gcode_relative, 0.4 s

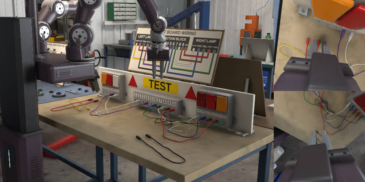R 332 -378 262, 10 10 -99, 70 -71 0, 21. L 466 261 80, 40 4 -92, 10 -99 0, 21. Base. Camera -802 -1442 530, 67 71 -21, 73 -69 0

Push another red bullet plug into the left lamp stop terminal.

T2 G91 G1 X-7.8 Y-2.2 Z-50.5 A0.0 B0.0 C0.8 S21.2
